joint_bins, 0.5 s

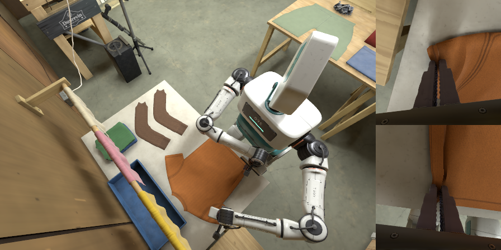R joints 77 -13 -92 102 -102 93 108, 228 130 14, 0 0 -100, 13 -99 0, 6. L joints 98 41 -112 88 97 -74 81, 513 243 15, 0 0 -100, 59 -80 0, 5. Torso joints 281. Base. Camera 611 165 1152, -20 -37 -91, -84 55 -4

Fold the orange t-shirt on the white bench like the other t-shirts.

127 138 130 139 124 122 129 15 119 124 149 127 117 109 130 0 131 128 128 128
